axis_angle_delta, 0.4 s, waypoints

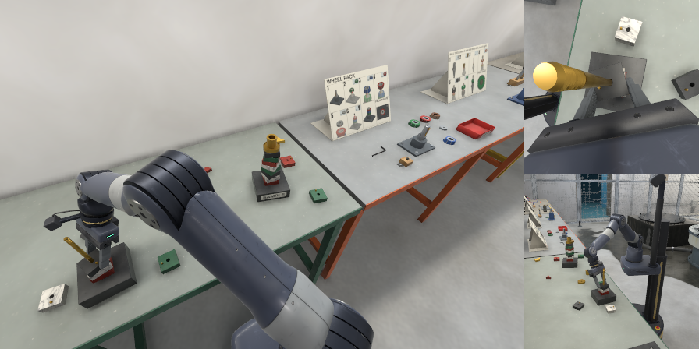R 409 498 103, -31 34 -89, 74 67 0, 54. Base. Camera 20 134 705, 69 -18 -70, -25 -97 0

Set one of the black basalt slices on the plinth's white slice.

position: 0.0 0.0 -0.1; rotation: -0.90 -0.43 0.00 0.7; gripper: 7.0
base: 0.0 0.0 0.0
